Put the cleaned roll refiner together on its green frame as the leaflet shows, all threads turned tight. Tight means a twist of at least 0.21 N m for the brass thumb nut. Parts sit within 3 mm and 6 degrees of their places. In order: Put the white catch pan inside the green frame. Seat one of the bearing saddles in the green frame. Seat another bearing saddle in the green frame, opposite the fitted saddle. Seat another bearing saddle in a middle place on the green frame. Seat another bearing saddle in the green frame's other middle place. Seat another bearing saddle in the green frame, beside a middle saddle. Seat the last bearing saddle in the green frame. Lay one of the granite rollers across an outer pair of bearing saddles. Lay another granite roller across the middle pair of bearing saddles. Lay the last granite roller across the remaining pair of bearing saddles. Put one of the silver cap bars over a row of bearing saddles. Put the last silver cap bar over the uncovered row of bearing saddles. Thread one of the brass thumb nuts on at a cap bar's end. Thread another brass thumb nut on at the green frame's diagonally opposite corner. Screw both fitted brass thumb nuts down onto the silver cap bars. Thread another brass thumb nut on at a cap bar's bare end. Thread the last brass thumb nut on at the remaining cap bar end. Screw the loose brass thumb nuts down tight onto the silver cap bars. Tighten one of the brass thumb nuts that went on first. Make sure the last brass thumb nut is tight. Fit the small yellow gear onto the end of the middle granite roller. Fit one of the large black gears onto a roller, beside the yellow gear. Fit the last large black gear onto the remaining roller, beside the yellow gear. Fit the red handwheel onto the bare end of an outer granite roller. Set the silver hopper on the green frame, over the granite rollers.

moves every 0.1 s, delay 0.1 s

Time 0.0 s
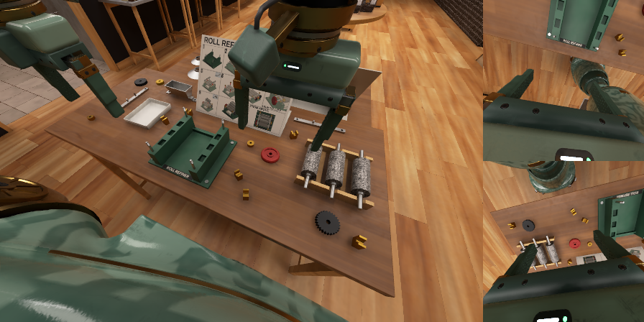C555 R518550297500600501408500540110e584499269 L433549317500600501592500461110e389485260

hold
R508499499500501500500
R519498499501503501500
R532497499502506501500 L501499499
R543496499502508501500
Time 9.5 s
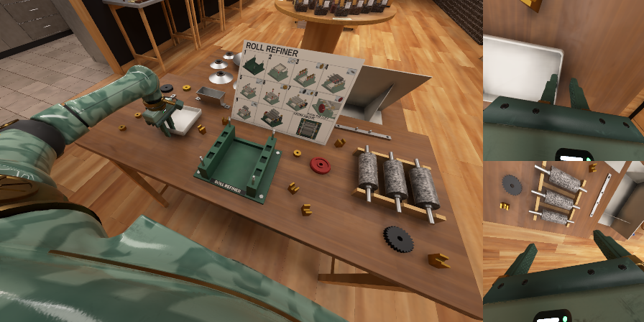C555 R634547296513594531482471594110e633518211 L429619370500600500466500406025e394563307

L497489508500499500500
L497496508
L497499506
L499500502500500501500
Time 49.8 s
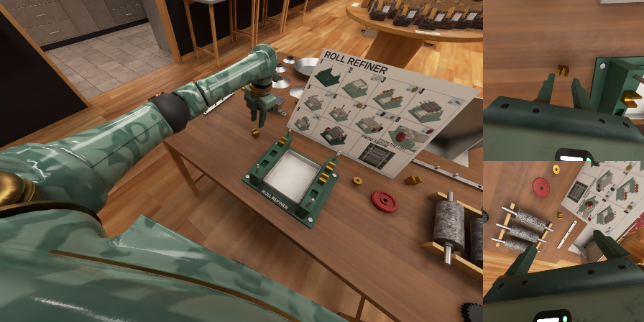C555 R634547296513594531482471594110e633518211 L517610371500600500561499420034e460563328

L498517499500498501500
L499523499
L499525499
L500521500
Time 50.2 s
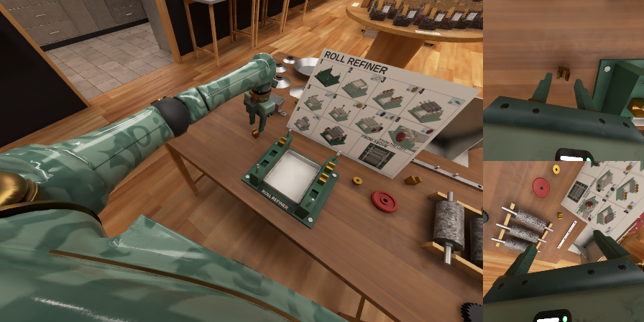C555 R634547296513594531482471594110e633518211 L517616371499600500562500422044e460566327

L500515500500500500500
L500507499
hold
hold
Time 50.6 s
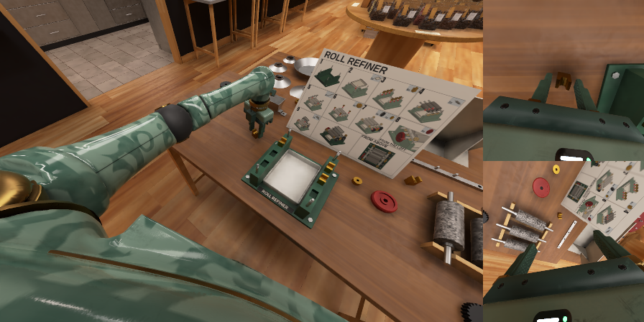C555 R634547296513594531482471594110e633518211 L517623371499600499562500421044e461569326

hold
L500500500500500500460
L500500500500500500460
L500499500500500500460
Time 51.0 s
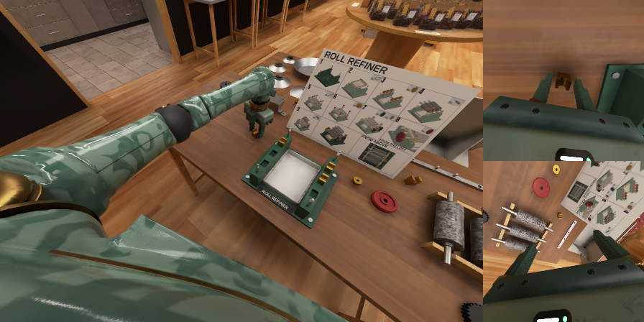C555 R634547296513594531482471594110e633518211 L517623371499600499562500422025e461569326

L499499500500500500490
L499495500500500500490
L499489499500500500490
L500482499
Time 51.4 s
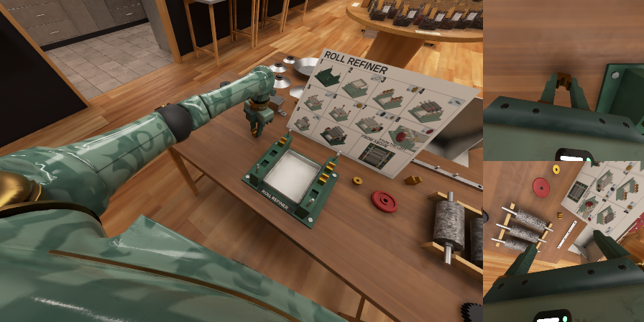C555 R634547296513594531482471594110e633518211 L517622371499600499562500422026e461569326

L500478499
L500481500
hold
L500497500
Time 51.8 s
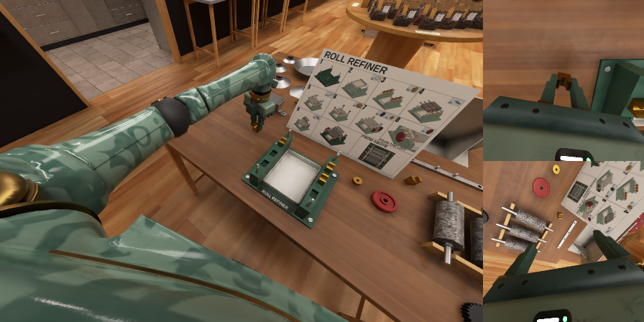C555 R634547296513594531482471594110e633518211 L517615371499600499562500421026e460566327

hold
hold
L501490493500507500500
L503480486501516500500
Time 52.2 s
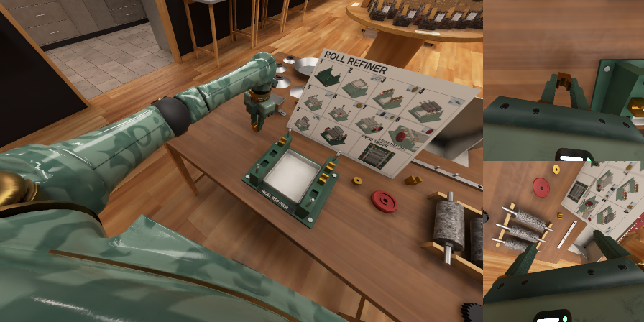C555 R634547296513594531482471594110e633518211 L517614370499600499561500421026e460565327

L505475479501524500500
L508474473500531500500
L510477467499539501500
L511482461499544501500
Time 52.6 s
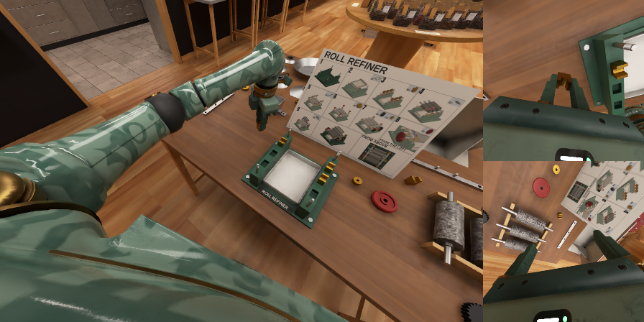C555 R634547296513594531482471594110e633518211 L520604361500600501525501403026e457564328

L513489457500545500500e503505498
L513496457500543500500
L512499460500537501500e505503498
L510500465499530501500e505499499
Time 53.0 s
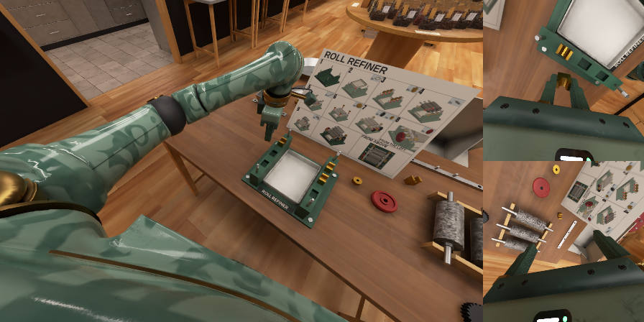C555 R634547296513594531482471594110e633518211 L526600343500600501461501408026e458565328

L508501474499520500500e505501499
L505503482499512500500
L502504491
L501504497
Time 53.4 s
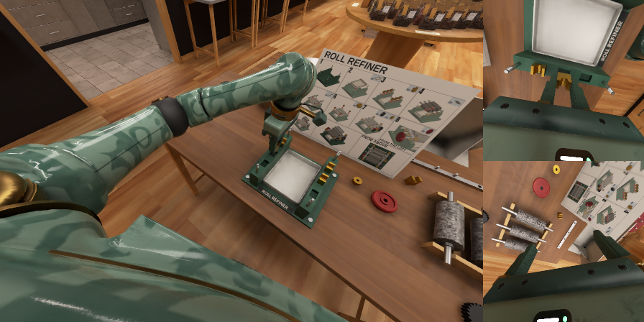C555 R634547296513594531482471594110e633518211 L529601333500600500438500422026e460565327

hold
hold
L499499500
hold
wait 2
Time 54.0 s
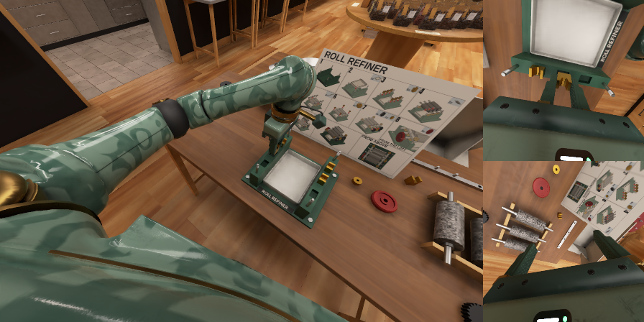C555 R634547296513594531482471594110e633518211 L529602333500600500438500422026e460566327

L500501500
L500503501
L500504501
L500503500
L500503499
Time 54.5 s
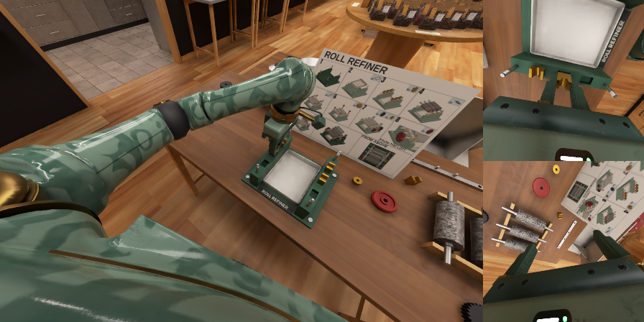C555 R634547296513594531482471594110e633518211 L529603333500600500438500421026e460567326

L500503500
L499503500
L499503500
L499504499
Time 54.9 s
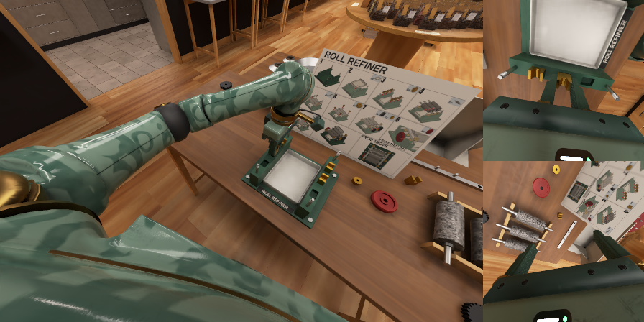C555 R634547296513594531482471594110e633518211 L529604333500600500438500422026e460569326

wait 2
L499502500
L499501500
hold
L499501499
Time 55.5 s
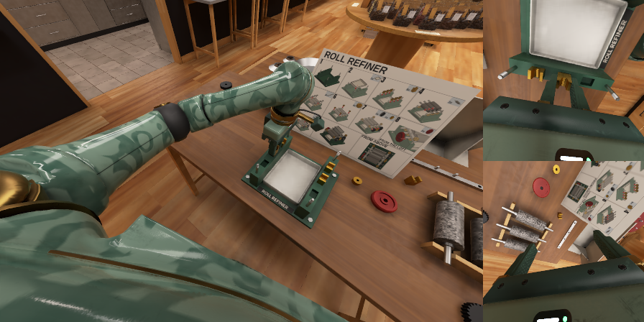C555 R634547296513594531482471594110e633518211 L529604333500600500438500422026e460568326

L499501498
L500501498
L501501499
L501500500
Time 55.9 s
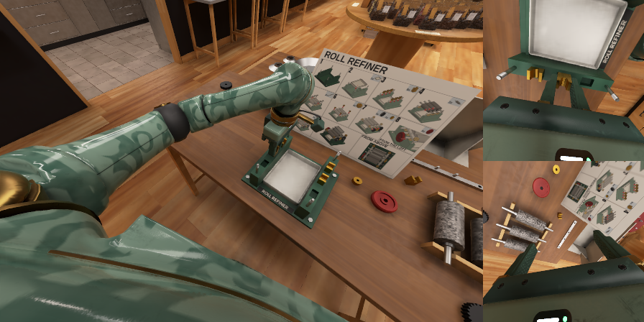C555 R634547296513594531482471594110e633518211 L529605333500600500438500422026e460569326

L500499501
hold
L499499501
L498499501
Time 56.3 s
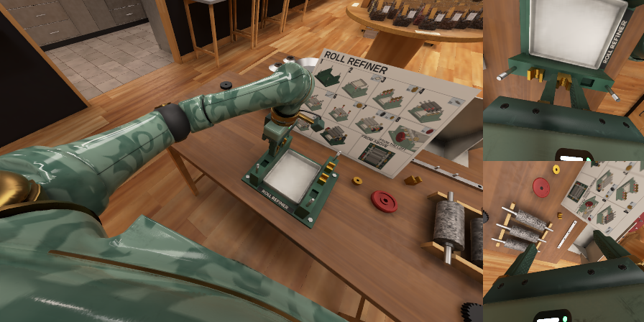C555 R634547296513594531482471594110e633518211 L529605333500600499438499421026e460569326

L499500500
L499501500
hold
L499501500
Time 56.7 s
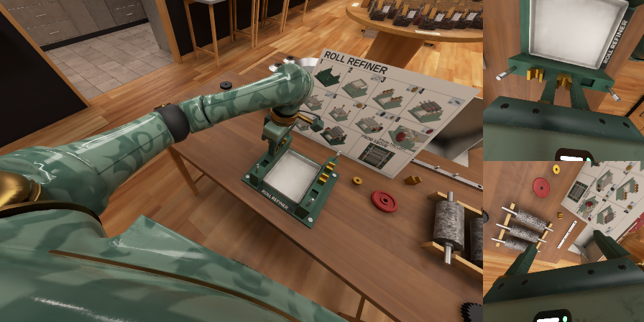C555 R634547296513594531482471594110e633518211 L529605333500600500438500421026e460569326

hold
hold
L499504500
L499507500
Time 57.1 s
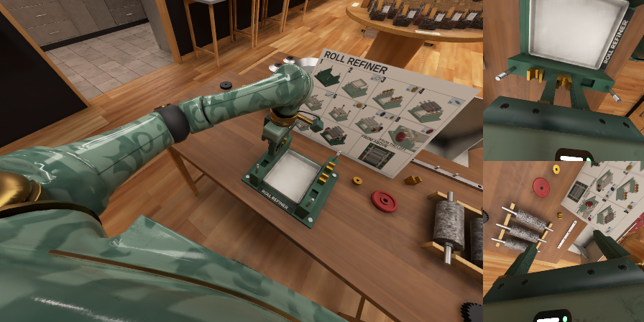C555 R634547296513594531482471594110e633518211 L529606333500600500438500421026e460569326

L500505500
L500501500
hold
hold
R501504501500507500500 L499501500500500500510
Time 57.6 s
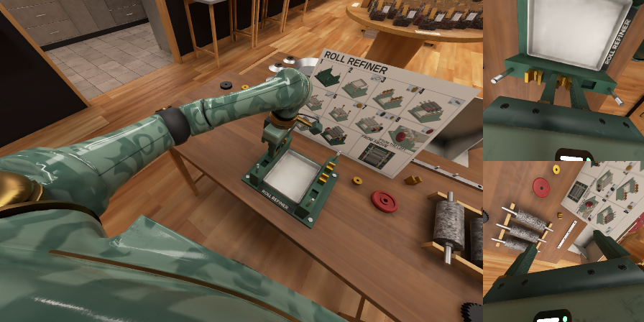C555 R634547296513594531482471594110e633518211 L529607333500600500438499421026e460571325

R503509502499515500500 L499500500500500500508
R504513504498523501500 L500495500
R505516504498529501500 L499488499
R506518504498536501500 L495484500e497490504
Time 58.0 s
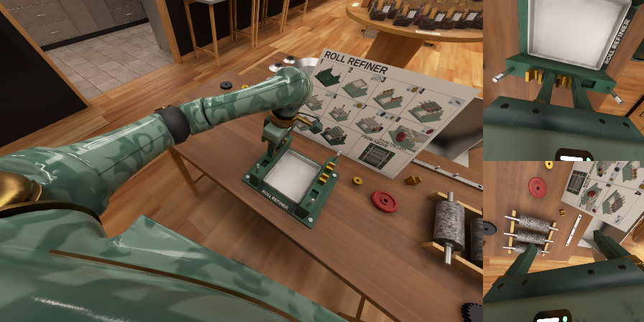C555 R636551298520595525508473596110e633518213 L529606333500600500438499421034e460570325

R506520503498541502500 L490482503501500500500
R505520504499544502500 L480479507502500499500
R505519504499545502500 L469477509503500499500
R503517503500546502500 L463473511504500498500
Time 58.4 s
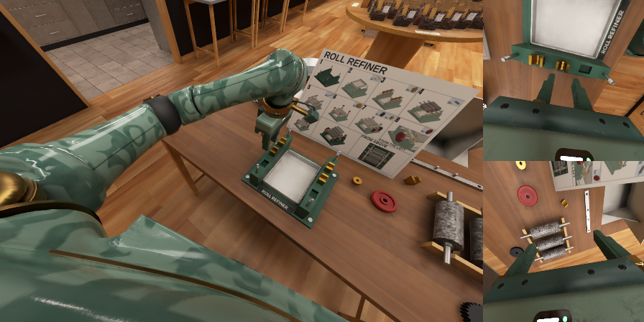C555 R639562300527596505571477567110e631519226 L520597336501600503438503421034e451563329

R502517502500546502500 L460472512504500498500
R503517503501546502500 L459472513504500498500
R502517504502546503500 L460471514505500498500
R501516504502546502500 L460471513506500498500
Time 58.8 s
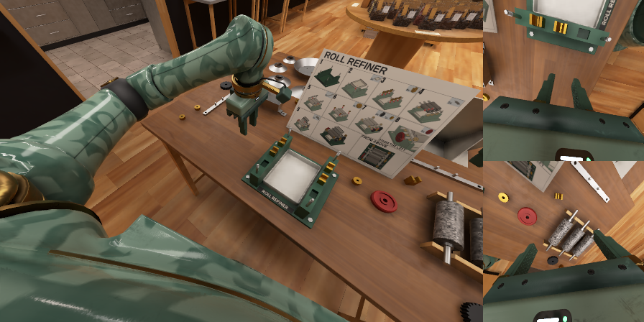C555 R640569301521597490597480513110e629521233 L505586341504600509438510422034e438557331

R501516504502546502500 L460471512506500498500
R501515504503546501500 L459471513505500498500
R502516505503546501500 L460471514505500498500
R502516506503546501500 L460471513506500498500
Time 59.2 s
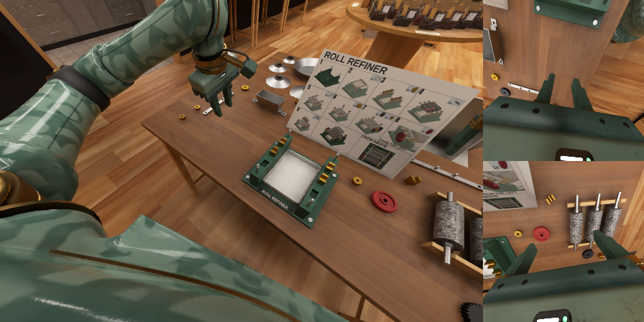C555 R641576303508598483582484446110e627526240 L488573347508598518439519423034e420549328

R502516506503546500500 L460471513506500498500
R502516506503546499500 L460471513505500498500
R502516506503547498500 L461472513505499498500e473493484
R503517507503547498500 L462473513505499498500e478494485
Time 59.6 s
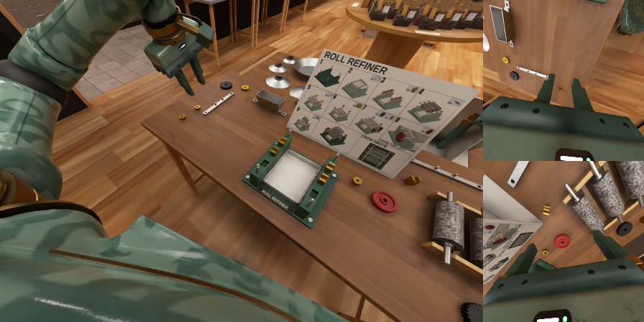C555 R642583306496599487527488404110e626534244 L470560353512596526440528425034e405543321

R503517507503547498500 L464474512504500499500e478489484
R503517508503547497500 L472479508503500499500e482488486
R504517507502547497500 L480486505
R505518508501547497500 L488492504
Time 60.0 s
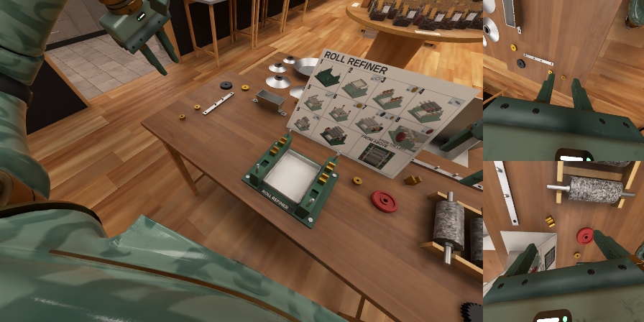C555 R643591310493600495457493410110e627541243 L456550358514594531441533427034e396539315

R506519508501547496500 L494496503
R505520508500547496500 L497498501501500500500
R505520508500546496500
R505520507499541497500e494509507
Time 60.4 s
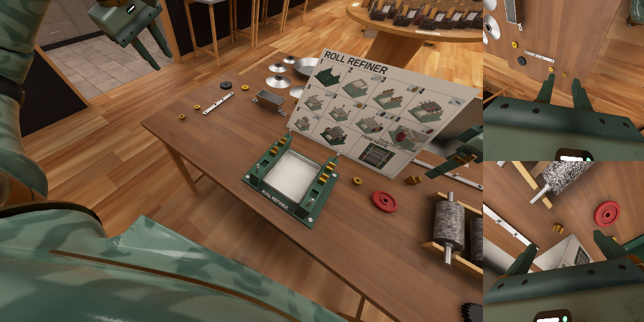C555 R646599313496600500408497461110e625549244 L454548359514594532441534427034e394538313

R505518506499534498500e494505508
R505513505500525498500
R503509503500517498500
R501506501500510499500
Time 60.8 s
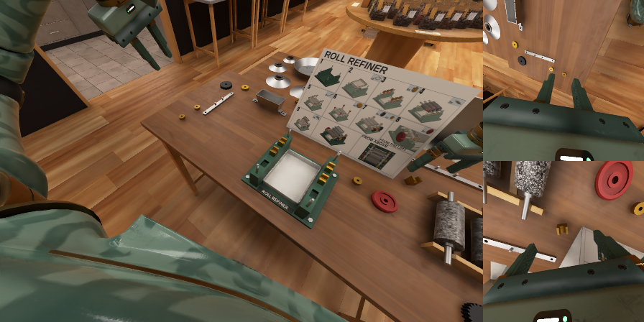C555 R648607316500600500400500509110e622552248 L454548359514594532441534427034e394538313

R500502501500505500500
R500500501
hold
hold
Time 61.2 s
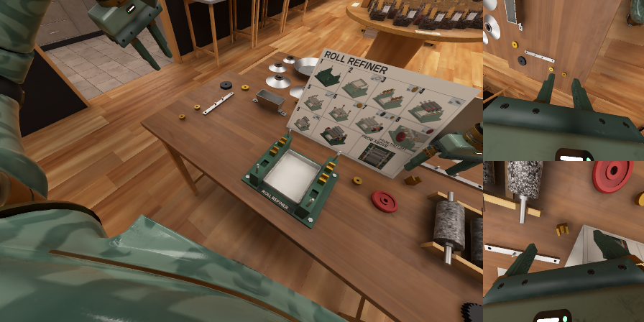C555 R648608316500600500401500514110e622553249 L454548358514594532441534427034e394538313

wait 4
R500499499
hold
hold
hold
R499508497500501499460
R499517495500501499460
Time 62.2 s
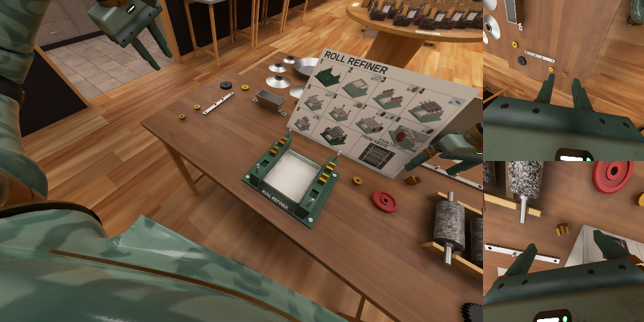C555 R648608316500600500401500514109e622553249 L454548359514594532441534427034e394538313

R500523496500500500460
R500524498500500500474
R499521499
R500515499
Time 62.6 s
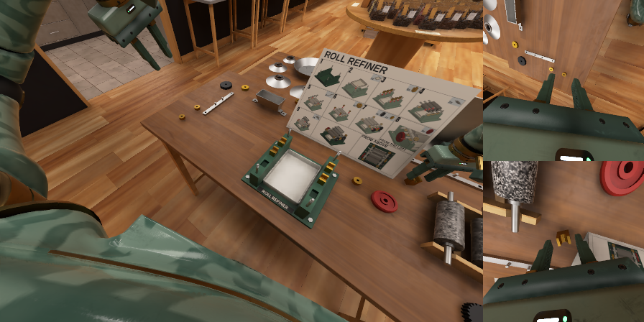C555 R648618315500600500401500514044e621558248 L454548358514594532441534427034e394538313

R500508499
hold
R500500500
hold
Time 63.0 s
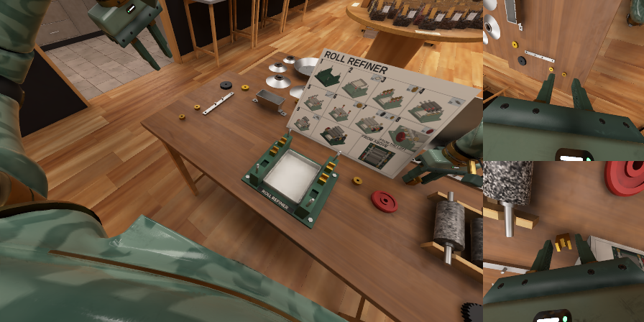C555 R648621315501600500401501514044e620560248 L454548359514594532441534427034e394538313

hold
R500499499500500500460
R500499499500500500460
R500499499500500500464
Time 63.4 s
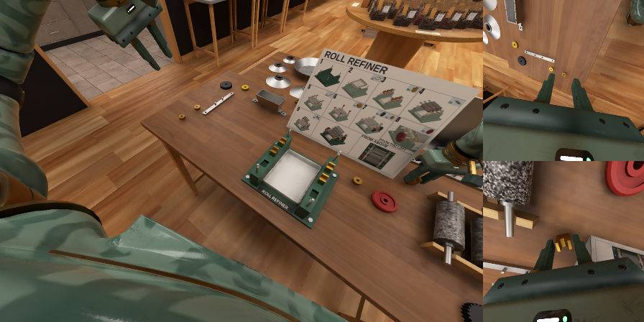C555 R648621315501600500401501514025e620560248 L454548359514594532441534427034e394538313

hold
R500498500
R500493500
R499486500
R500480499
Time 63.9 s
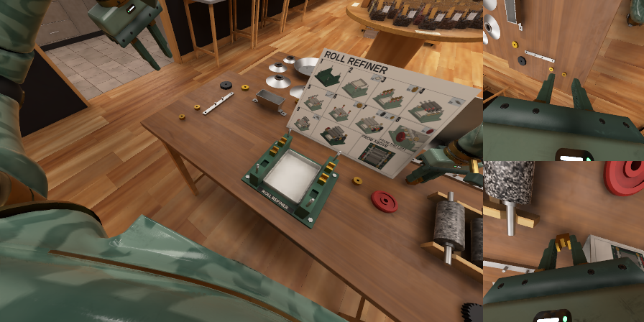C555 R648619315501600500401501514025e620559248 L454548358514594532441534427034e394538313

R500477499
R500485500
hold
hold
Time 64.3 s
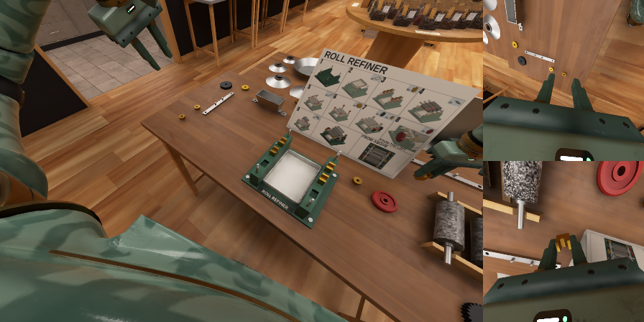C555 R648612315501600500401501514025e622555247 L454548359514594532441534427034e394538313

hold
R499499499
B496501500
B484504502
B471506504
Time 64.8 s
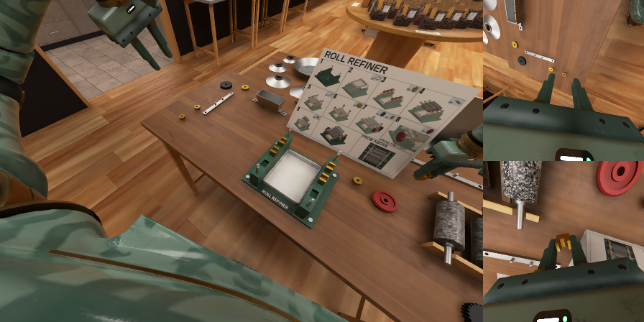C555 R648613315501600500401501514025e622555247 L454548358514594532441534427034e394538313

B464507504
B469507503
B483504502
hold
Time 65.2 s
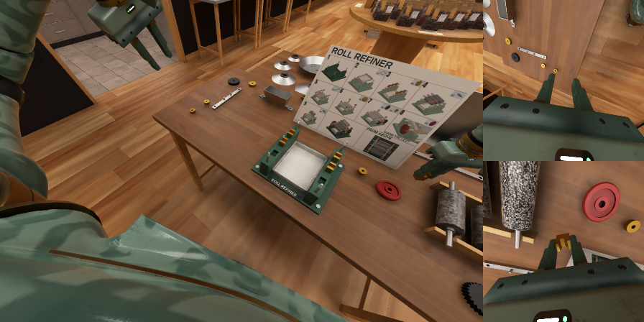C554 R648612315501600500401501515025e623556248 L454548359514593532441534427034e395538314

hold
hold
hold
hold
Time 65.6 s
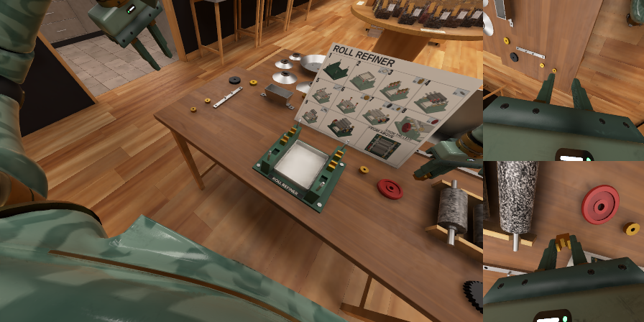C555 R648613315500600500401500514025e622555247 L454548358514594532441534427034e394538313

hold
hold
hold
hold
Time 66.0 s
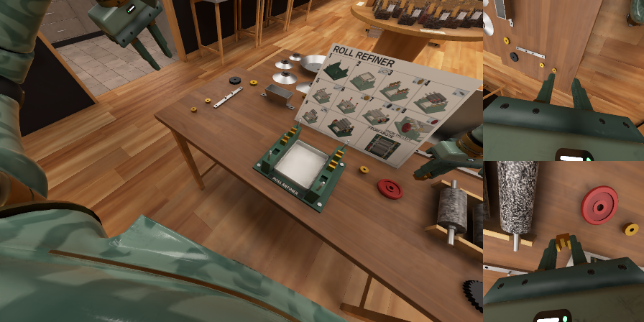C555 R648613315501600500401501514025e622555247 L454548358514594532441534427034e394538313

R491490499500497500500
R482480498500494500500
R474472497500491500500
R467468497500487501500
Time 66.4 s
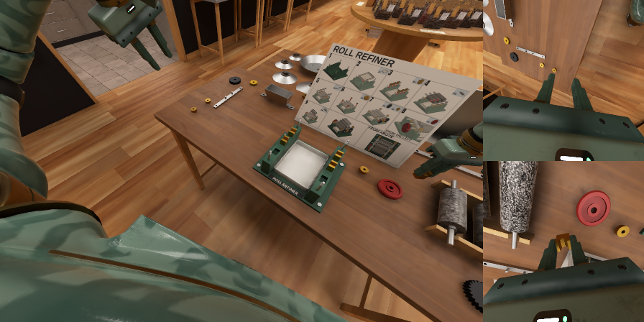C555 R643607314501600500400501508025e625553243 L454548358514594532441534427034e394538313

R460469496500484501500
R455473496500482500500
R451480495499481500500
R448486495499480501500
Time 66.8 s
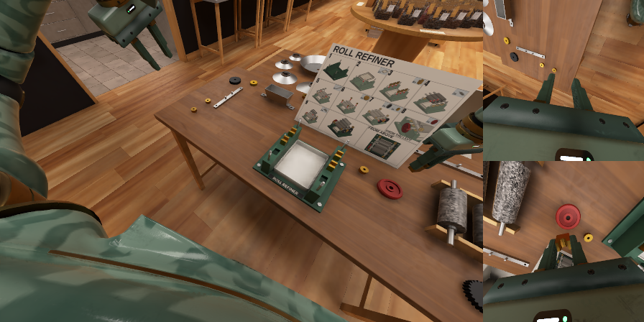C555 R627596313501600501401501487025e627550241 L454548359514594532441534427034e394538313

R446493495500479501500
R446497495500479501500
R446499495499480501500
R446499496499480501500
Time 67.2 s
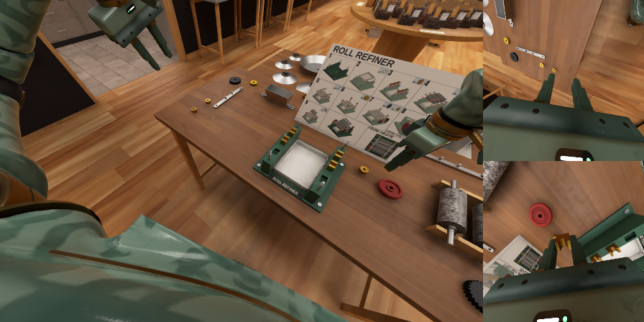C555 R602593311501600500411501455025e625549245 L454548359514594532441534427034e394538313

R447500496500481500500
R447503495500482500500
R449506495500484501500
R453509495500486501500
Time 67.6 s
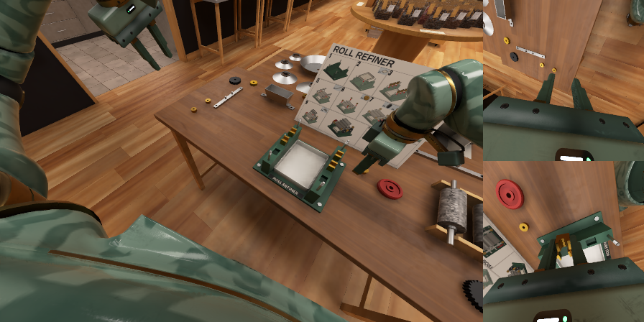C555 R581593310501600500425501434025e621550251 L454548359514594532441534427034e394538313

R465511496500490501500
R478510497500494501500
R490507499
R497505500
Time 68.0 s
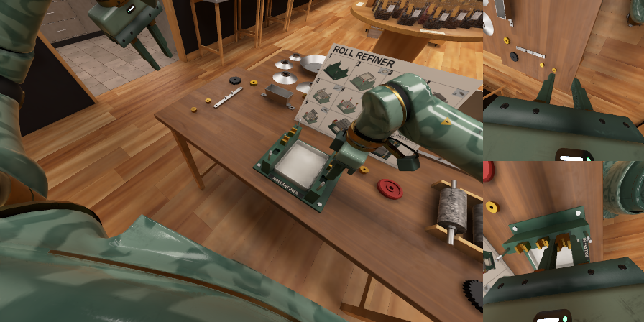C555 R566598308500600500436500423025e615554257 L454548358514594532441534427034e394538313

hold
R500500499
hold
hold
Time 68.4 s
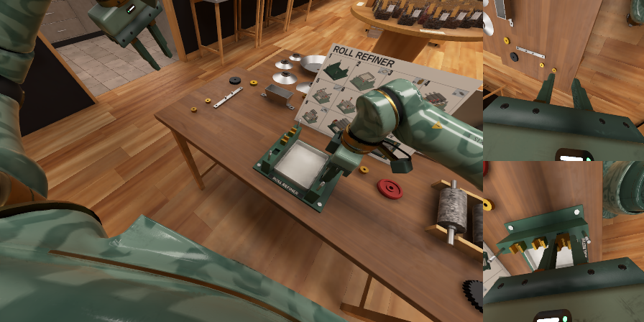C555 R565600308500600500437500423025e615555257 L454548358514594532441534427034e394538313

hold
R500504501501500499500
R499508501
R499507500
R500504499
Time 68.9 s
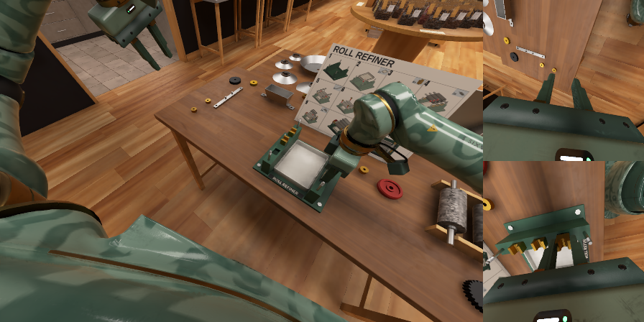C555 R565602309501600501437501423025e615556257 L454548359514594532441534427034e394538313

R500503499
R500504500
hold
hold
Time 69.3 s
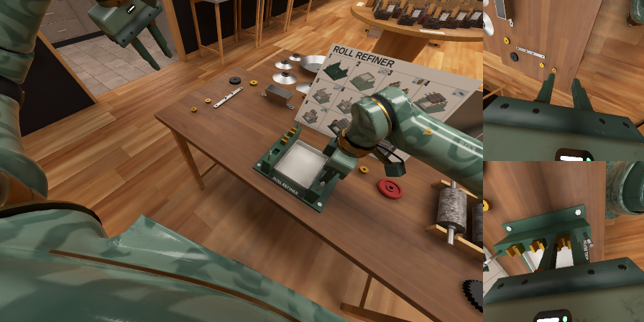C555 R565603309501600501437501423026e615556257 L454548359514594532441534427034e394538313

hold
R500502499
R500501499
R501501500
hold
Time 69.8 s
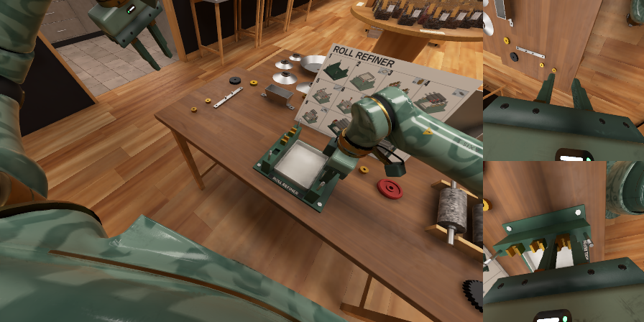C555 R565603309501600501437501423025e615556257 L454548359514594532441534427034e394538313

R500501501
R499501501
R498501500
hold
R499500498
